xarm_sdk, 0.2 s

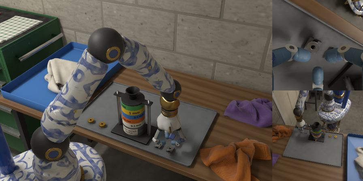R 478 -69 46, 0 0 -100, -40 92 0, 25, tips 0 -21 133, 18 10 133, -18 10 133. Base. Camera -129 -690 912, 49 65 -58, 79 -61 -3
arm.set_servo_cartesian([477.5, -68.7, 46.5, 179.8, -0.1, -156.3])
arm.set_gripper_position(151)
arm.move_thumb(0.0, -20.7, 133.2)
arm.move_index(17.7, 10.4, 132.9)
arm.move_middle(-17.8, 10.5, 132.9)
base.move(0.0, 0.0, 0.0)

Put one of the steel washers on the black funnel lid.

arm.set_servo_cartesian([476.8, -67.6, 42.2, 179.8, 0.0, -156.3])
arm.set_gripper_position(152)
arm.move_thumb(0.0, -20.6, 133.2)
arm.move_index(17.6, 10.5, 133.0)
arm.move_middle(-17.6, 10.5, 133.0)
base.move(0.1, 0.0, 0.0)
